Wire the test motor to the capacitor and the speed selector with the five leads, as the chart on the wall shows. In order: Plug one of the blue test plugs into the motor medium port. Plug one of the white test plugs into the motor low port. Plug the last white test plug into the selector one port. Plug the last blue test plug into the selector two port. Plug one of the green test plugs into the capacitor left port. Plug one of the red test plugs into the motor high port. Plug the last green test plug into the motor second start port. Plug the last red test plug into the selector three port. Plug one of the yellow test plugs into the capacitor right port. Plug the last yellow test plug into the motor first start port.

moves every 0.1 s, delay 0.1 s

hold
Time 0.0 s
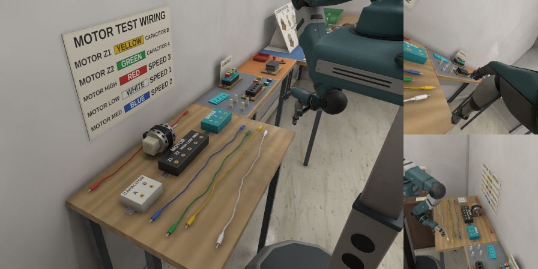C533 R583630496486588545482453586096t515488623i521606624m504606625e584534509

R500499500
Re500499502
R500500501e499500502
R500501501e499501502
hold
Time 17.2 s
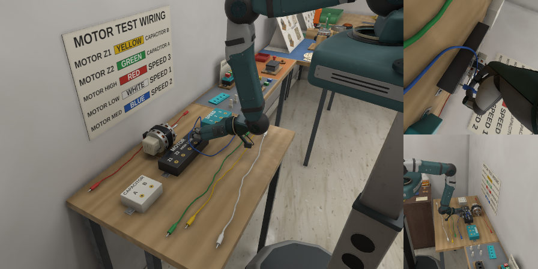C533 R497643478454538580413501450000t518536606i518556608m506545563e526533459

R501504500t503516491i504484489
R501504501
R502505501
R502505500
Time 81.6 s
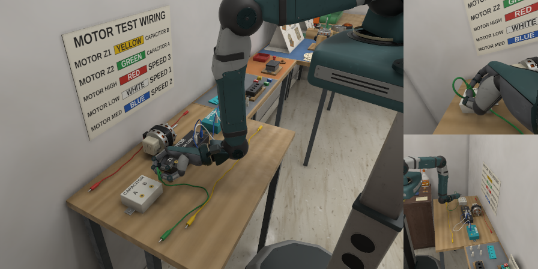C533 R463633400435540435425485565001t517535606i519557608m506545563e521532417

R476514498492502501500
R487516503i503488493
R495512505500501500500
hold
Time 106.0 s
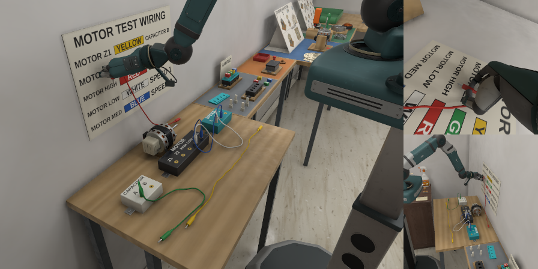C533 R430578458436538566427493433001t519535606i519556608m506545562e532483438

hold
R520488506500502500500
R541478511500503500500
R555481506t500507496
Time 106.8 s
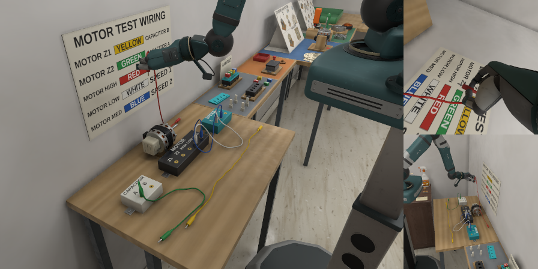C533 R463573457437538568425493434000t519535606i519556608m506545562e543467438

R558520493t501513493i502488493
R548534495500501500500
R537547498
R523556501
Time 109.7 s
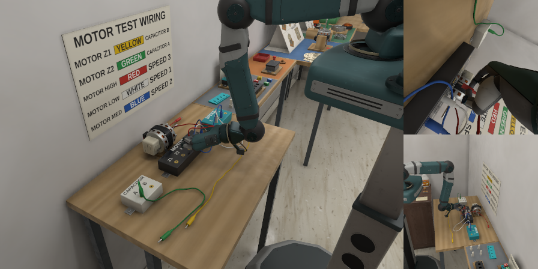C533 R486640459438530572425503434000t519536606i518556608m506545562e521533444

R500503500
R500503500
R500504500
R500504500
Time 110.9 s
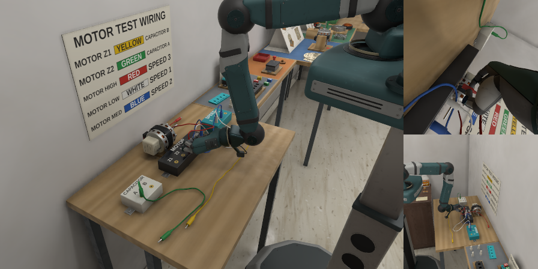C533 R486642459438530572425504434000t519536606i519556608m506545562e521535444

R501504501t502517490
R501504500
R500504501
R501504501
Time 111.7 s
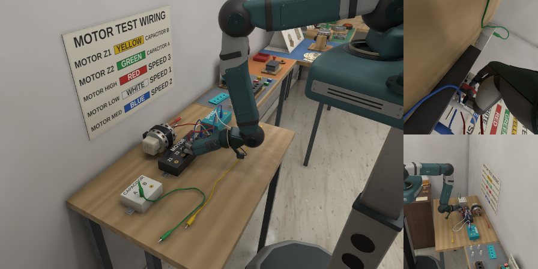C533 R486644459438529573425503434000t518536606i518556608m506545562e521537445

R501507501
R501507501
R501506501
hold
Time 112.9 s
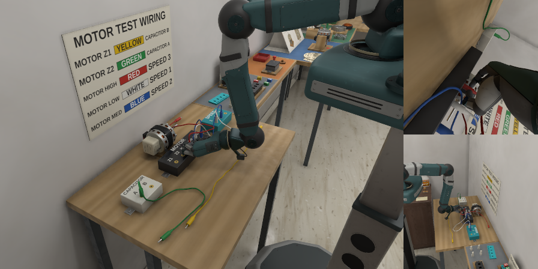C533 R486645459438529573425504434005t517532607i518560608m506545563e521538444

Rt500498499i499504499m500500507
Ri500501499m500500506
R501499499t500501499m500500505
R505494495500499500500m500499505
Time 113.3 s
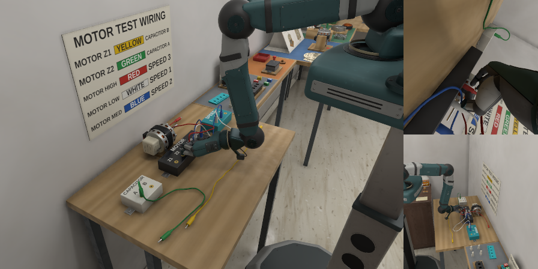C533 R486645459438529573425504434009t517530606i518564607m506544571e521538444

R508486491500498500500
R509476488499498500500
R509471486496498500500
R508478478487499499500
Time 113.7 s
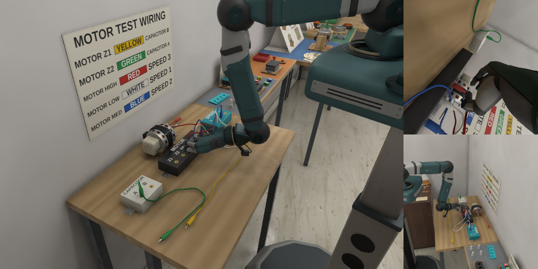C533 R490636454436532570427502432009t517530606i518564607m506543574e520529441

R506489470478500498500
R503498466473502497500
R499503466471503496500
R495505466472503495500
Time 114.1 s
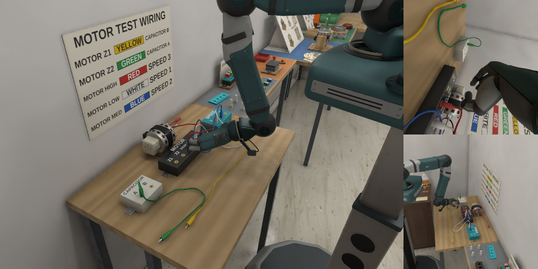C533 R492635440439558554425481437009t517530606i518564607m506543574e519522433

R492504465472504494500
R490503465472505493500
R489502465472506493500
R488503465473507492500
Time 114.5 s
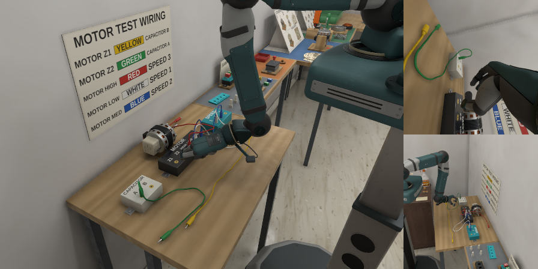C533 R488637424450581530418466454009t517530606i518564607m506543574e520516425

R488503465474508491500
R487503465474509491500
R487504465474510491500
R488506465475511490500
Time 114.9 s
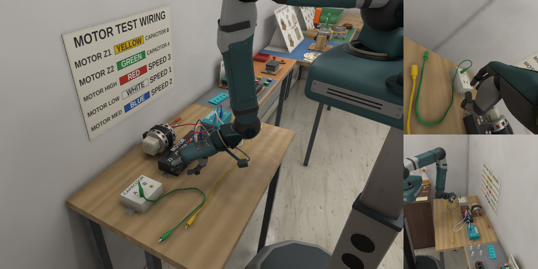C533 R483640409464593501409465479009t517530606i518564607m506543574e521512417

R489508466476511489500
R490511467476512488500
R491515468477513488500
R492518470478514489500
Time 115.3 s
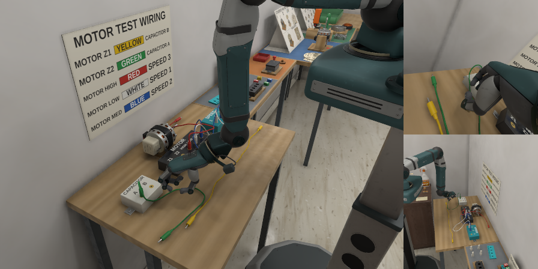C533 R480645393478594473402479507009t517530606i518564607m506543574e522514410

R494519472480514489500
R496517477484512490500
R497513482488510492500
R498508490493506496500
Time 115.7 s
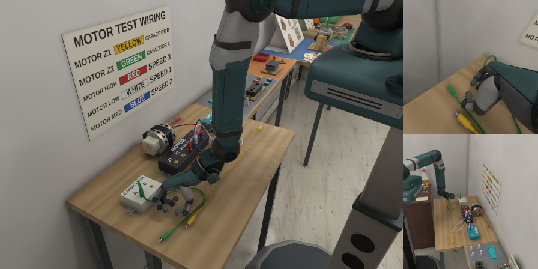C533 R478652382485587454404498527009t517530606i518564607m506543574e523520404

hold
R500500501500500500500
hold
R500501498
R498506489500498500500
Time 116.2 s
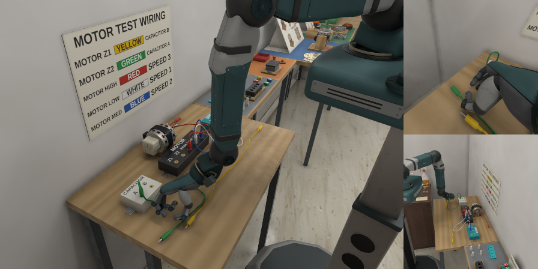C533 R478652382486587452404500529009t517530606i518564607m506543574e523521404

R495511481500496500500
R495514481500496500500
R497515486
R498512493
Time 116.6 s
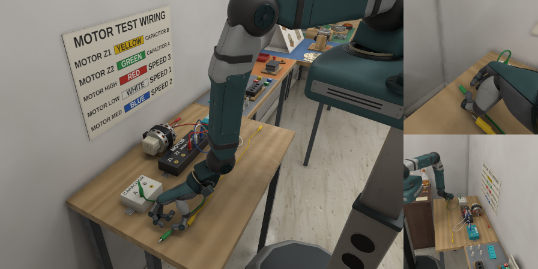C533 R476657375488587452403500525009t517530606i518564607m506543574e524526401

R500510498
hold
R500502500
Ri500500501
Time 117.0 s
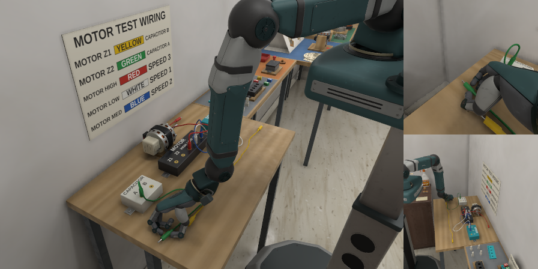C533 R476661373488587451403500524009t518530606i518564607m506543574e524530400

Rt500500501
Rt500504501i500496501
hold
Rt500504500i501495500
Rt500503500i501495500
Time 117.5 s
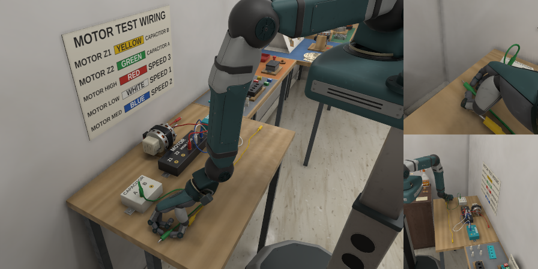C533 R476660373488586451403500524005t518532606i518561608m506544574e524530400

Ri500495500
Rt499499500i499499500
R501502500t499501498i500498498m500500498
Rt500504497i501496497m500500497
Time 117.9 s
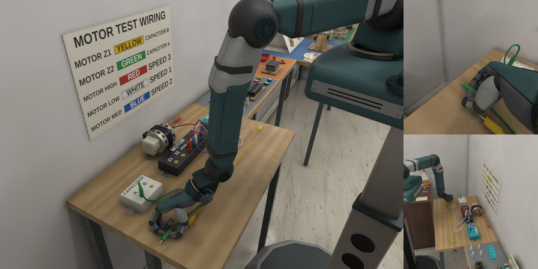C533 R475661373488586451403500524003t518533606i518558608m506544574e524530400

Rt500505497m500500497
Rt501506498i501494498m500500497
Rm500500497
Rm500500497
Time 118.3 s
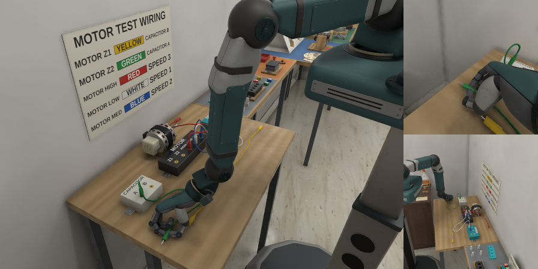C533 R476661373488587451403500524001t518535605i519557606m506544570e524530400

Rt501505499i501494498m500500497
R501500500t501507498i501493497m500500497
R501494500t501511496i502490495m500500497
R501487501501499501500t501511495i502489494m500500497
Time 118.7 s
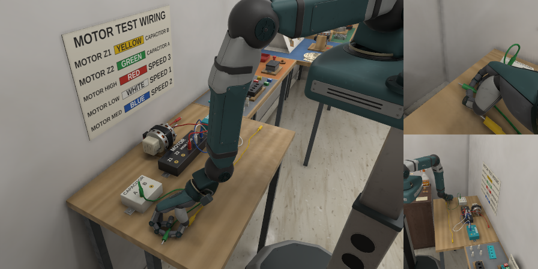C533 R476660374488587451403500524000t518536605i519557607m507544567e524529400

R500478504504496503500t501508497i502491496m500500497
R501472509508494504500t501504498i501494497m500501498
R503468517513490507500t501505498m500501498
R504468523518486509500
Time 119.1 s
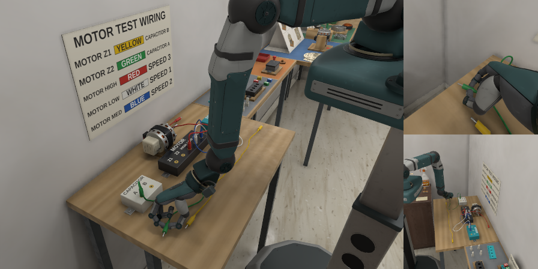C533 R476651377487590458402493517000t517536606i519557608m507544563e524518402

R505472527521484510500t501507497i501493496
R506477529522485511500t502508496i502491495
R508483533522486511500t502509496i502490494
R510488536523486510500t502510495i502489493
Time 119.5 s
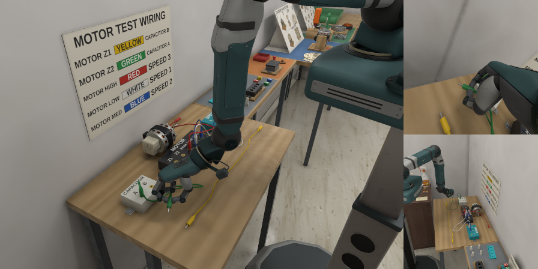C533 R478639390478596483403476490000t518536606i519557608m507545562e523508408

R511492538524487509500t502512494i502488492
R512495539525488509500
R512496540525488509500
R512497540526489508500t502511495i502489494
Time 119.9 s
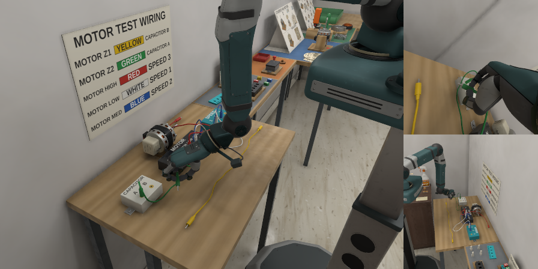C533 R482636407465593512412471462000t518536606i519556608m507545562e522506416

R511497541526490507500t502510496i502490494
R510497541527491507500t502509497i502491495
R507497541527491506500t501505498i501494497
R504498541528492505500t502506497i502493496
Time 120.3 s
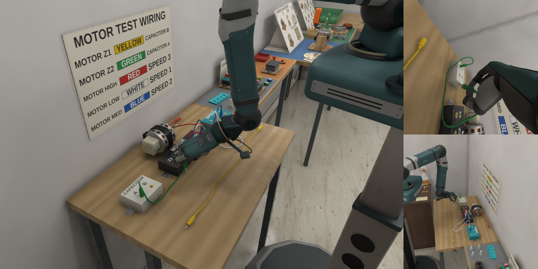C533 R486634425451578539422481440000t518536606i519557608m507545562e521509425

R500499542528493505500t502505498i501494496
R496501541528494504500
R493506537524495502500t501505498
R491511530519497501500i501493496
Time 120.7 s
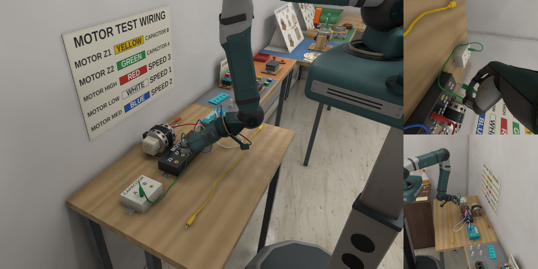C533 R484633443441554560430503429000t518536606i518557608m507545562e520514435

R492514520511499501500t501506497
R493515510t501505498i501494497
R496509504
R499503501
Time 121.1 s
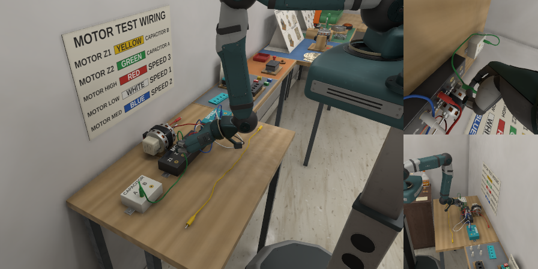C533 R481638450439544566431512429000t518535606i518557608m507545562e520521438

R501500500500500500500
hold
R500501500
R500503500498501502500
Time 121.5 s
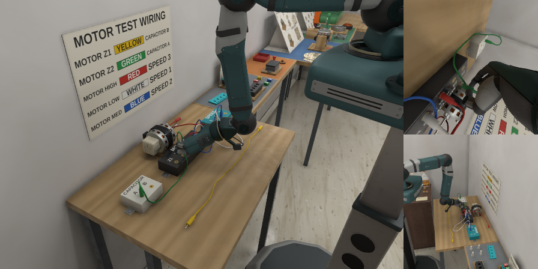C533 R481639450440544566431512429000t518535606i518557608m507545562e520521438

R500505500496502504500
R500505500497502503500
R500504500
R500504500
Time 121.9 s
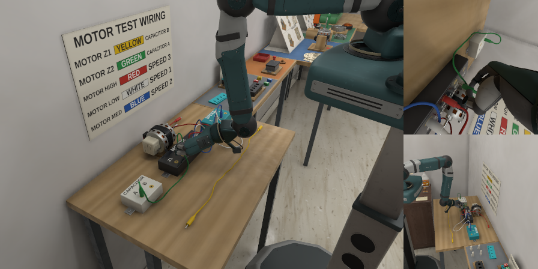C533 R481641450439545566429507430000t518535606i518557608m507545562e519524438

R500504500
R500504500t500506498
R500503500
hold
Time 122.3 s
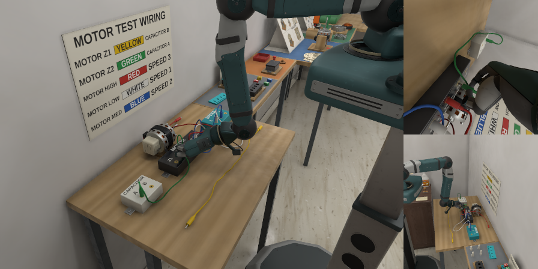C533 R481642450439544566429507430000t518535606i518557608m507545562e519526438

hold
hold
R501502500t501507496i501492496
R501503500t501508496i502492495
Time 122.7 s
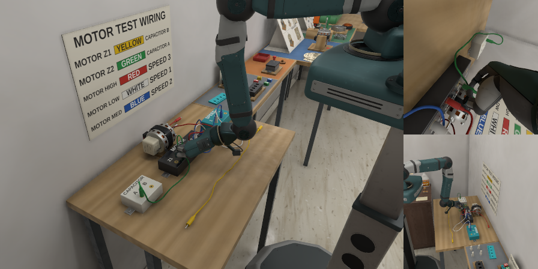C533 R481643450439545566429507430000t517536606i518557608m507545562e519526438

R501503500t501510495i502490494
R501504500500500500500t502511494i503488493
R501505500t502513493i503487492
R502505501t503514492i503485491
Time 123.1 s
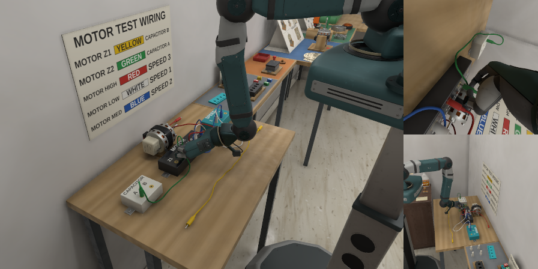C533 R481644450439545566429506430000t517536606i518557608m507545562e519527438

R501504501t503516491i504484489
R502505501i504483489
R502505501t503517491
R502506501
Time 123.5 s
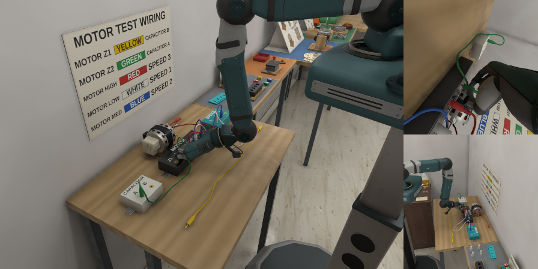C533 R481644450439544566429506430000t516537605i518557608m507545562e519528438

R502506501
R502507501
R502507501
R502507501
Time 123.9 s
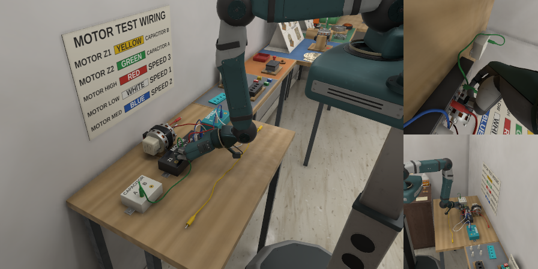C533 R481645450439544566429506430000t516537606i518557608m507545562e519529438

hold
hold
R501503500t504514491i504484489m500500501
R500501500t503506497i502492495m500499505
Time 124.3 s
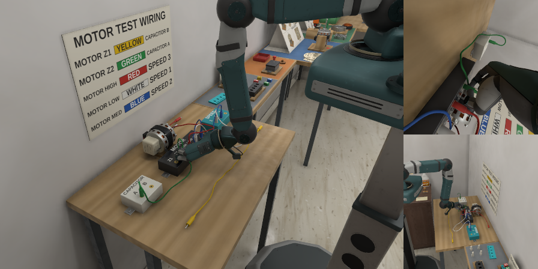C533 R481646450439544566429506430000t516537606i518557609m507545562e520530438

Rt502497500i500503498m500498508
Rt501493502i499506499m500500506
Rt501493502i499507499m500500506
Rt500494501i499506501m500500502
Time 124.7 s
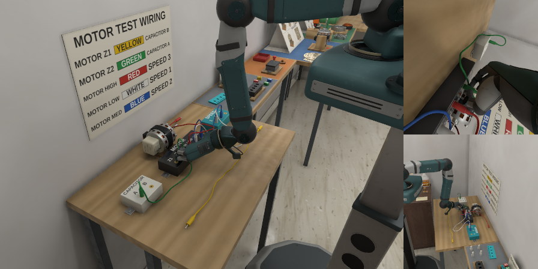C533 R481646450439545566429506430004t517533606i518561607m507544570e519529438

Rt500498500m500500502
Rt500500499i500500501m500500502
Ri500499500m500500503
R501499499t500501500
R505493495500499500500
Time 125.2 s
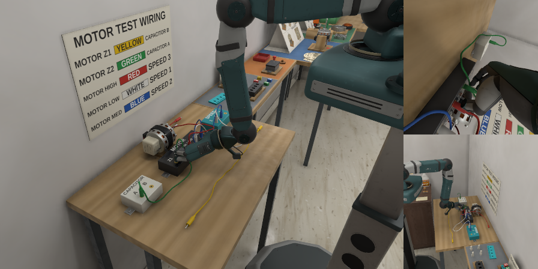C533 R481646450439545566429506430009t518530606i518564608m507543574e519529438

R509486491500498500500
R511476490500498500500
R509465491500498500500
R506454494
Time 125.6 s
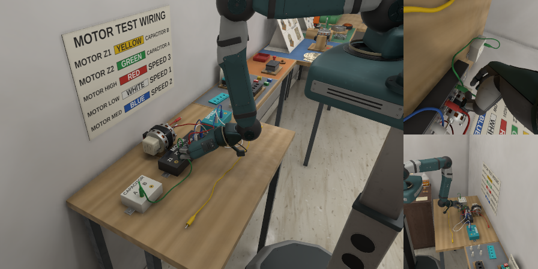C533 R485638446438545564431506428008t518530607i518564608m507543574e519520435

R503451497
R502467499
R500488501500500501500
R499499501
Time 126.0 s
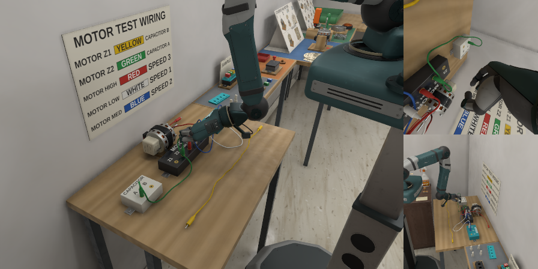C533 R486622445437545563432506427008t518530607i518564608m507543574e522506435

hold
hold
hold
Rt504502501i500503502m500500501
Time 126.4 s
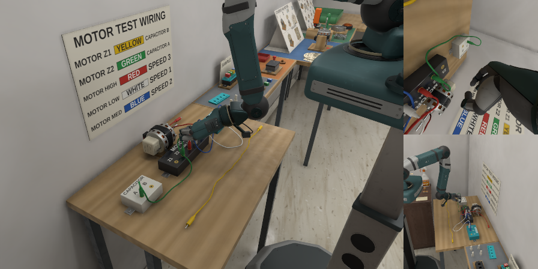C533 R486622445437544563431506427008t518530607i518564608m507543574e522506435

Rt524513502i498522509m499501515
Rt542531495i501551507m497530546
Rt544547482i503568491m497583544
Rt524555470i507555482m499602516
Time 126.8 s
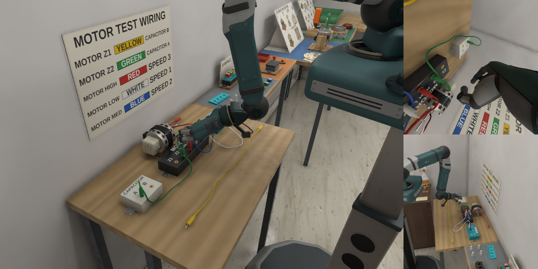C533 R486622445437544563431506427013t549547608i516598618m505553607e522506435

Rt500548469i509531482m501579487
Rt486532479i507512490
Rt490513491i504502498m500508494
Rt494499504i503493507m500481511
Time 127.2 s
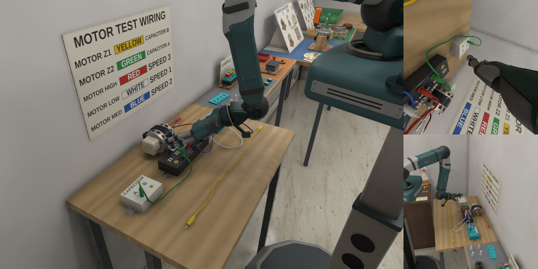C533 R486622445437544563431506427027t560602575i526642598m504647608e522506435

Rt494489513i503483515m500424514
Rt487482517i503478517m501396477
Rt478480515i501476515m501418443
Rt482486508i500484509
